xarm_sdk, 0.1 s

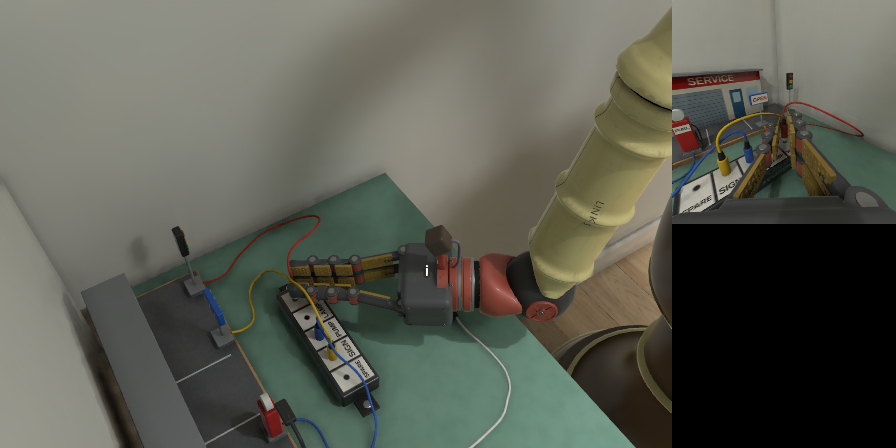R 695 -173 67, 87 -48 -11, -48 -88 1, 11. Camera 819 283 734, -22 -61 -76, -93 38 -3
arm.set_servo_cartesian([694.8, -173.4, 66.9, 172.5, -83.5, -21.3])
arm.set_gripper_position(70)

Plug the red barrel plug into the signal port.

arm.set_servo_cartesian([694.5, -173.3, 60.8, 172.2, -83.4, -20.9])
arm.set_gripper_position(0)
